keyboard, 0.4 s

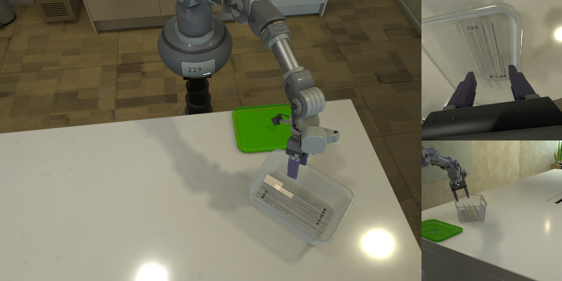R 259 851 448, 5 93 -36, 58 26 77, 60. Camera 993, 0 84 54, 100 0 0

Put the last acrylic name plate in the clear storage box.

> a22 r46 w44 i1 l3 z34
